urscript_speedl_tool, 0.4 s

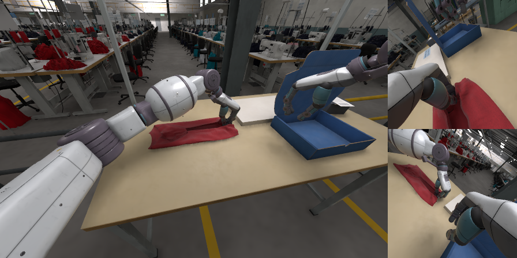R 375 256 406, 0 100 1, -52 -1 85, 21, tips 21 37 153, 29 79 155, 6 79 154. L 168 403 539, -1 100 -1, -98 -1 -21, 0, tips 21 -50 154, 30 -66 156, 5 -61 155. Base. Camera 431, 0 63 77, 100 0 0

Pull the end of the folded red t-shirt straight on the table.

speedl(in_tool([0.000, 0.000, 0.000, 0.00, 0.00, 0.00]), a=5) # right
rq_move(209) # right
set_thumb([0.000, 0.000, 0.000]) # right
set_index([0.000, 0.000, 0.000]) # right
set_middle([0.000, 0.000, 0.000]) # right
speedl(in_tool([0.002, 0.014, -0.046, 0.10, 0.02, 0.02]), a=5) # left
rq_move(254) # left
set_thumb([0.000, 0.000, 0.000]) # left
set_index([0.000, 0.000, 0.000]) # left
set_middle([0.000, 0.000, 0.000]) # left
set_base([0.000, 0.000, 0.000])
